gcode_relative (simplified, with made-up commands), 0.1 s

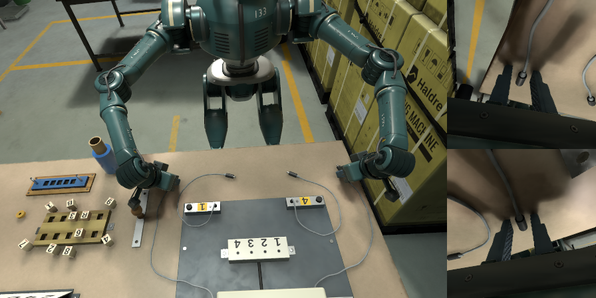R 490 -253 813, -46 21 -86, -41 -91 0, 26. L 503 284 813, -48 -14 -86, 27 -96 1, 27. Base. Camera 956 -38 1493, -65 -5 -76, 2 100 -9

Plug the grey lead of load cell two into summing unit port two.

T2 G91 G1 X0.0 Y0.0 Z0.0 A0.0 B0.0 C0.0 S26.6
